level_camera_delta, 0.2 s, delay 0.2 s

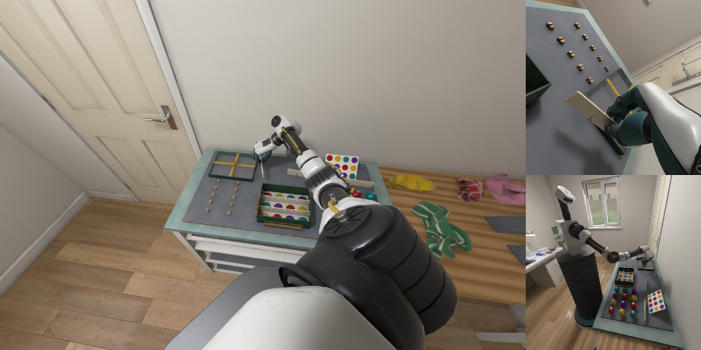R -8 613 620, -11 98 15, -98 -8 -16, 0, tips 15 42 124, 23 55 125, 6 54 125, -10 40 61, -21 40 55. Base. Head -42 49. Camera 717, 0 75 66, 100 0 0

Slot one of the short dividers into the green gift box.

R501475499500500500500t502515494i499492497m500493497r500500497l500501497 B500500500
